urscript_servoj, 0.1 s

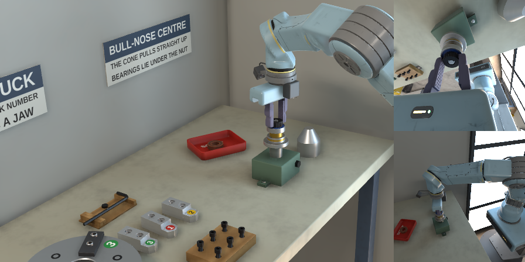R joints -40 40 -71 95 14 88 130, 557 -36 144, 0 0 -100, -26 -96 0, 28. Torso joints 423. Camera -92 1119 680, 56 -73 -39, -80 -59 -5
servoj([-0.6950, 0.7041, -1.2439, 1.6588, 0.2447, 1.5365, 2.2763])
rq_move(154)
set_torso([0.423])

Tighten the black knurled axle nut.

servoj([-0.7299, 0.7567, -1.3326, 1.6723, 0.2856, 1.5946, 2.4832])
rq_move(255)
